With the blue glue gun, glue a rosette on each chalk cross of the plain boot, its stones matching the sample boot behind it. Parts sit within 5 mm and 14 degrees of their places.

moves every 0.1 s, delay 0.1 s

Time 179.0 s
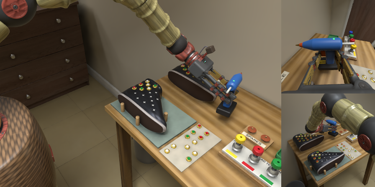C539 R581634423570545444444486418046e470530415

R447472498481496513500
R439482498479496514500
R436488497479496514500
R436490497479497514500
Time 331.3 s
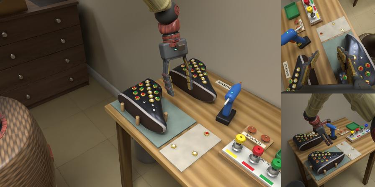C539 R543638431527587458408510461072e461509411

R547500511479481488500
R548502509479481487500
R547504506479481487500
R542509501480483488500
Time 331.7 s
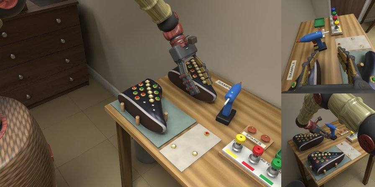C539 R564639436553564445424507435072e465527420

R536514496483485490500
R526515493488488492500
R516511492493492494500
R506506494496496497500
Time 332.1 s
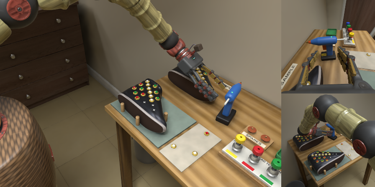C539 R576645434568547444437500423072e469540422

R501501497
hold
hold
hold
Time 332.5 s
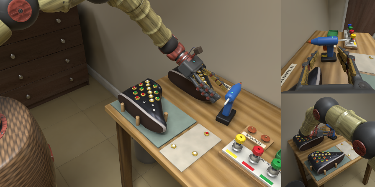C539 R577645433569545444438500422072e469541422

hold
R504503492501499500500
R510507486501498500500
R515510482500498500500
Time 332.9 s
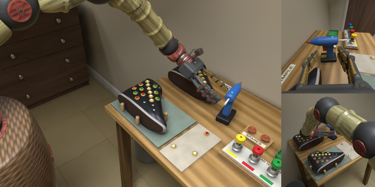C539 R579647431570546445439500421072e471542421

R517511483500498500471
R515510485
R512506489
R506502493
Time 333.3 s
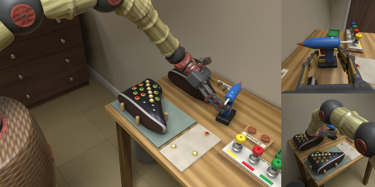C539 R586652425571546446440500420071e475546417

R501499497
hold
hold
hold
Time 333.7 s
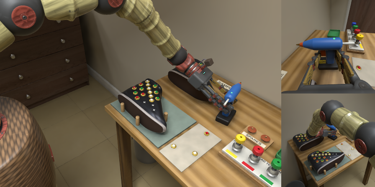C539 R586652424571546447440500420047e475547417

hold
R498490498499500500500
R495479497497499502496
R489462497494498504500
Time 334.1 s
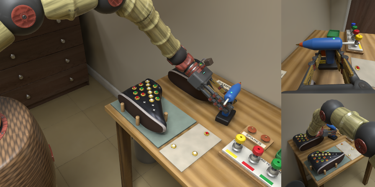C539 R586649424571545446441497420047e474543417

R479454495490498507500
R465456492485497511500
R452465489481496514500
R443476488478496515500
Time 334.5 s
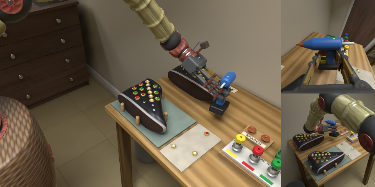C539 R571632421567545441448472419046e466525416

R438484487476496516500
R437487486475496517500
R437486486476495517500
R436487486476496517500
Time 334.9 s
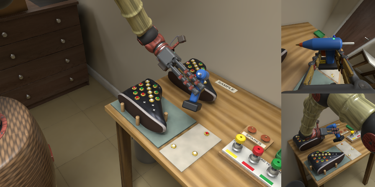C539 R544626417562538432466434433046e456515420

R436489485476496516500
R436493486477496516500
R437496486478496515500
R443500487481497513500
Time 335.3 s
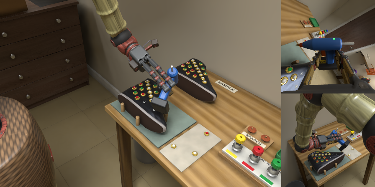C539 R517623412560528425489410457046e444510425

R450503488485498511500
R464504491489499508500
R477503494493499505500
R489503496
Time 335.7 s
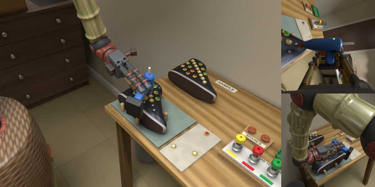C539 R500625409559523423502404473046e438511430

R496502498
hold
hold
R499498498499500500500
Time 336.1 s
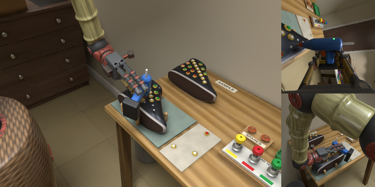C539 R500626408559523423502404473046e438512431

hold
hold
R499501497
R498504495500500500490
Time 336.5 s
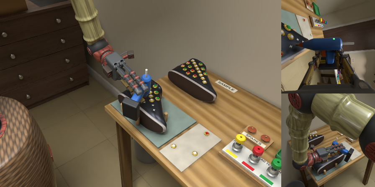C539 R499627408559522422502404474046e438513431

R498503496
hold
hold
R499498498500500500490
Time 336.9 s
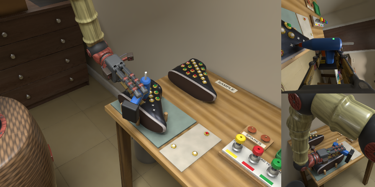C539 R499628407559523422502404474041e438513431

R499498498500500500490
R500498499500500500490
R500498499500500500490
R500498499499500500490
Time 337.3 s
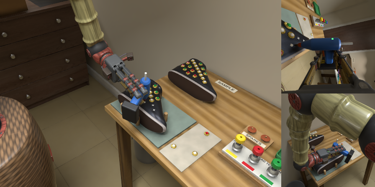C539 R499628407559523423502404473038e438513431

hold
hold
R499497498501500500510
R499496498501500500505
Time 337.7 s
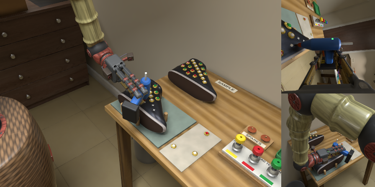C539 R499628407559523422502404474038e438513431

R499494498
R500491499
R500488499
R502486499
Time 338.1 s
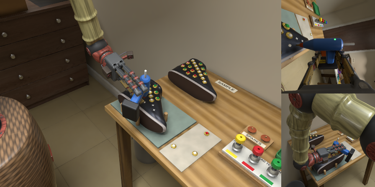C539 R499625407559523423502404473046e438511430

R513488502503501497500
R528493505507502494500
R544497508512504491500
R554498510516504489500
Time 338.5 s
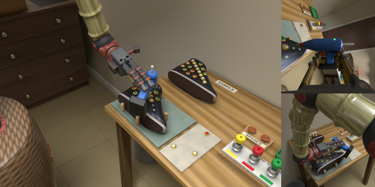C539 R510622410558526423493407463046e442510426

R559500511518504486500
R560503512520504485500
R560506512521505484500
R561507513522505483500
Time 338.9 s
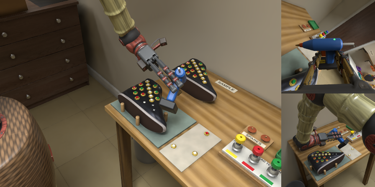C539 R537625415559535427470425440046e454514421

R560509512522505483500
R560509512522504483500
R561509513522504483500
R560511512522504484500
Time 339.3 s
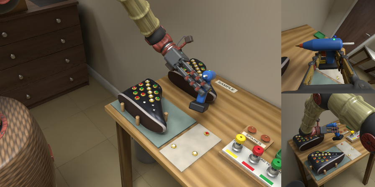C539 R564630420563542434449458425046e464524418

R555518511521504484500
R547527510520504485500
R532536507516503488500
R519538505511501491500
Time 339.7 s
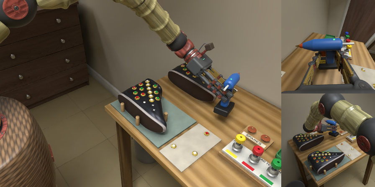C539 R585642424567546442438492422046e473541417

R508530502506500495500
R502520500503500498520
R499508499502500499500
hold
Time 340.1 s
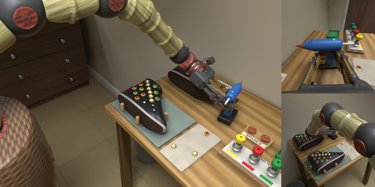C539 R588652425569545444437500422046e475549417

R498501499
hold
hold
hold
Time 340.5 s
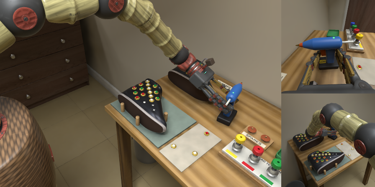C539 R587652425569546444437500422064e475550417

hold
hold
hold
R493494503
R486489509
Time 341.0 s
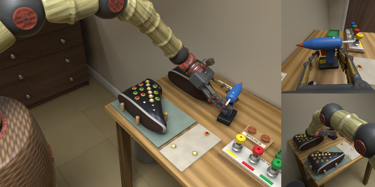C539 R586652425569546444437500422066e475549418

R478484515
R474482517500500501460
R476485512502500503460
R481490502505500507460
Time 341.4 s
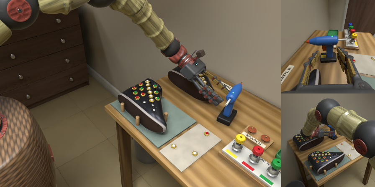C539 R576646433569547445438500422066e469540421

R486498489509499512500
R490504479512499517500
R490507472514499521461
R489507470516499523500
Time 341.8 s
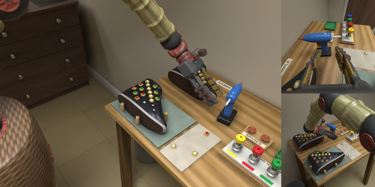C539 R571648425556570455439498421048e470526412

R488507469518499523500
R488508469518499523500
R489509469517499524500
R490512470517498524500
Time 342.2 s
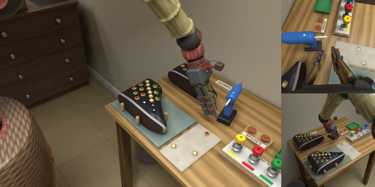C539 R565652413529593477441498420024e475516395

R491517473516498521500
R492519478514499518500
R493519485510499513500
R496515491506499508500
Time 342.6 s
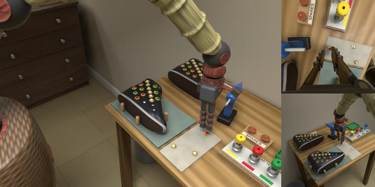C539 R562660404503600497443500418024e484521383

R497509496503500504500
R499503499
hold
R498499500
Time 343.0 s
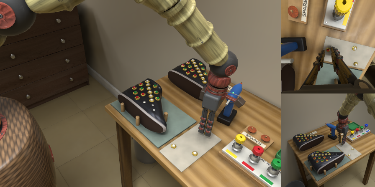C539 R562663403500600500443500418024e485524381

hold
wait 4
R498498501
hold
hold
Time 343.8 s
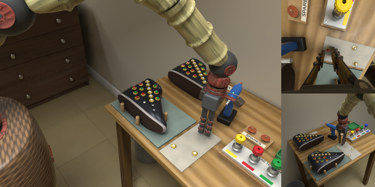C539 R561663403500600500443500418024e485524382

hold
R498502500
R498505499
R498506499
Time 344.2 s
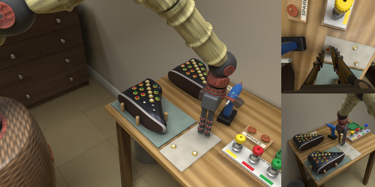C539 R561665403500600500443500418024e486525382

R499504500500500500491
R499502500
hold
R499498500
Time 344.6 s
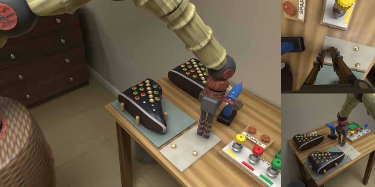C539 R561667403499600500443499418020e486526382

hold
hold
R499498500500500499495
hold
hold
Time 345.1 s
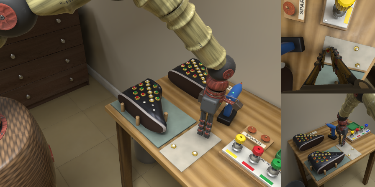C539 R561667403500600500443500418019e486525382

R497488500
R495476501
R486462504
R475454508
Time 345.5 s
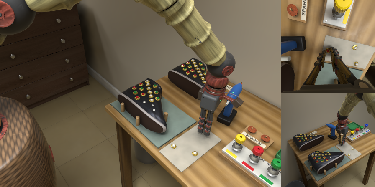C539 R560660403501600500443500418019e482518382

R463451513
R452455517500500501500
R444465521
R439475522
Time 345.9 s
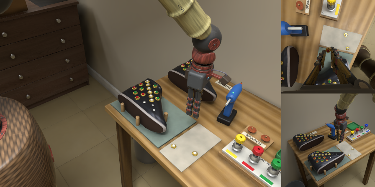C539 R543641410502600500443501418019e467497384

R436487523
R436495523501500501500
R440503520
R448506517
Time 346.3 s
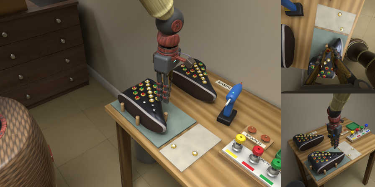C539 R516636420502600500443501418019e452487389

R464510512
R479512507
R492509502
R498504499
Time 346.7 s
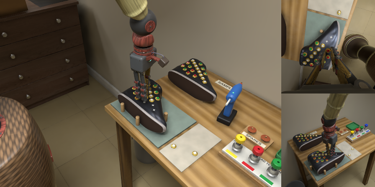C539 R502641425501600500443501418019e449487392

R499501498
hold
hold
hold
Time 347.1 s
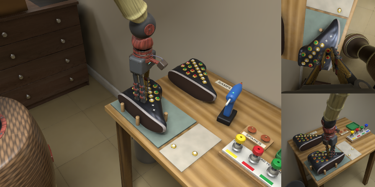C539 R502642425501600501443501418019e449487392

hold
R500498499
hold
R501498498
hold
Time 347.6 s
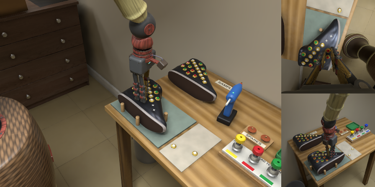C539 R502642425501600501443501418019e449487392

hold
hold
R499502499
R498506499
R498507498
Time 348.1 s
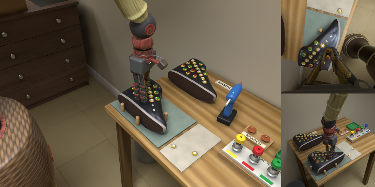C539 R502643425501600501443501418019e450488393

R499505498501499500510
R500502499501499500505
R500500499500500500500
R500499499
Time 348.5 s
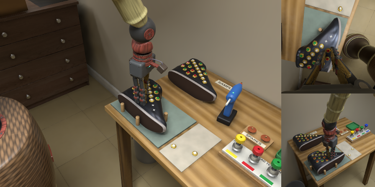C539 R502645425500600501443501418019e451489393

hold
hold
hold
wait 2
R500489499
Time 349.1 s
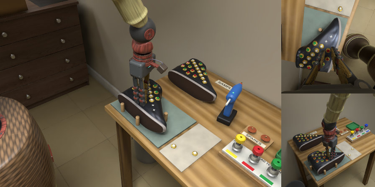C539 R502646425500600501443501418024e451489393

R501480499500500499540
R510477501498500496540
R520482502495501493540
R537490507490501488540
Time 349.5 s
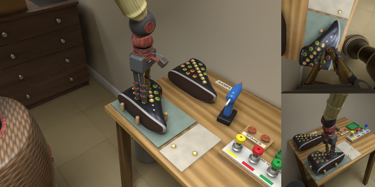C539 R505638425505600499443502418024e448486392

R551497510487501483540
R560500512485502480540
R564500512484502477536
R566499513483502476500
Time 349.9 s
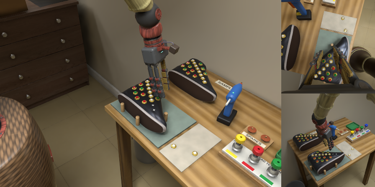C539 R528638430528594479441499419049e453497404

R566499512483502476500
R566501511483501475500
R565505508483501475500
R558510502485501478500
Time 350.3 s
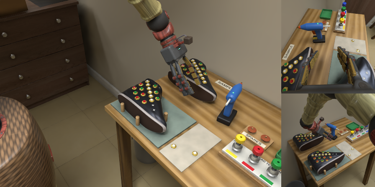C539 R557638435555571456439498421072e462520417

R548514496488500481500
R532513492491500486500
R518511491495500491500
R507505494
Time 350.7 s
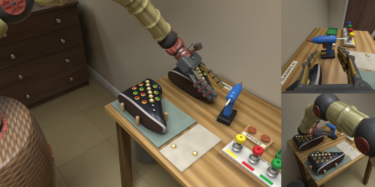C539 R576644434568548445437499422072e468540422

R501501496499499498500
hold
hold
hold
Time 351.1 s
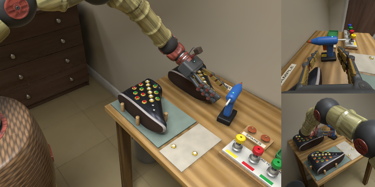C539 R577645433570545444438500422072e469542422

hold
R499499498
hold
hold
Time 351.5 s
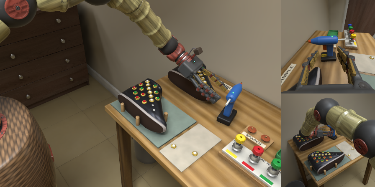C539 R577645433570545445438500422072e469542422

hold
R505502492500499500500
R512507486500498500500
R517510481501497500500
R518511482501498500471
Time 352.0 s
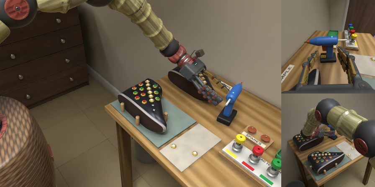C539 R580648429571545446439500420072e472544419

R516509484
R512507489500499500500
R507502493
hold
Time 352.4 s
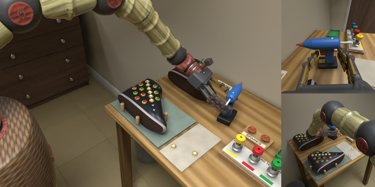C539 R587652424571546447441500420067e475547416

hold
Re505506504
hold
hold
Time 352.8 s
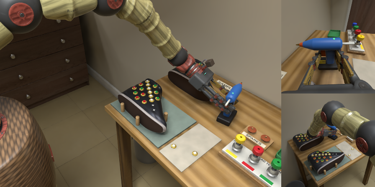C539 R587652424572546447441500419046e475547416

hold
R498490498499500501500
R495480497497500502500
R490463497494499504500
